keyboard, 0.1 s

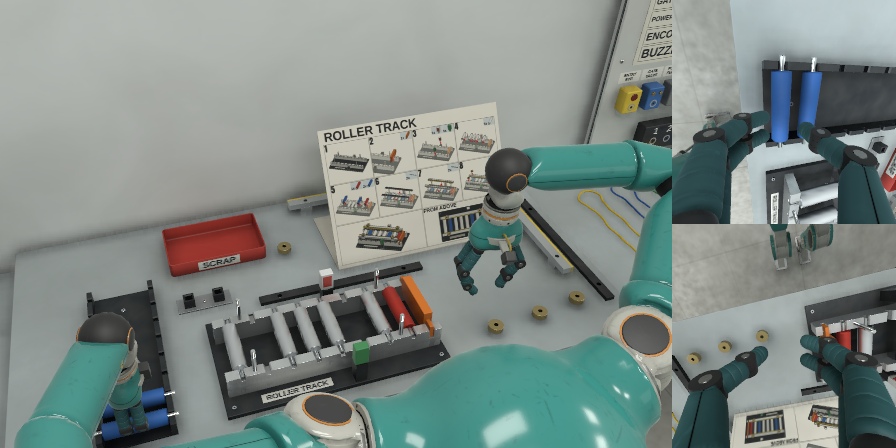R 269 830 889, -1 100 -1, -99 -1 -14, 35, tips 0 -26 145, 12 26 146, -12 26 146. L -323 921 687, -7 97 25, -29 -26 92, 31, tips 0 25 145, 12 -24 147, -12 -24 147. Base. Camera 1003, 0 62 78, 100 0 0

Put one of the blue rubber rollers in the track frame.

L> a3 f5 s1
